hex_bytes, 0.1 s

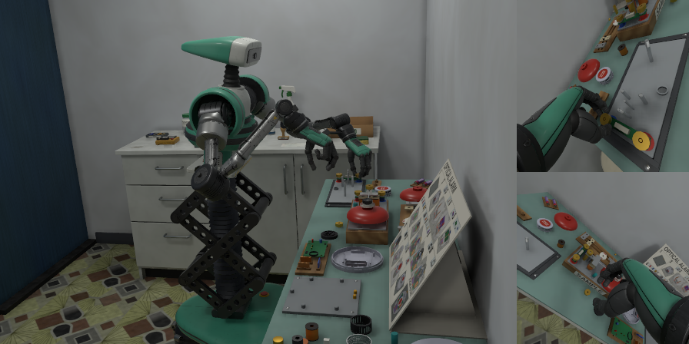R 167 455 1608, 0 100 0, 99 0 -15, 29, tips 15 25 124, 24 69 125, 7 70 126, -10 40 66, -22 39 60. L 351 603 1990, 0 100 0, -62 0 78, 20, tips 14 -29 124, 24 -64 125, 7 -65 126, -10 -40 66, -21 -39 59. Base. Camera 648, -2 28 96, 100 7 0

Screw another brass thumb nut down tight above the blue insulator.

800800800800800800B08800800800800800800800800800800800800800800800800800800800800800F978157837CE80083B7E87F48327E78018007D77FC8017E5800800800
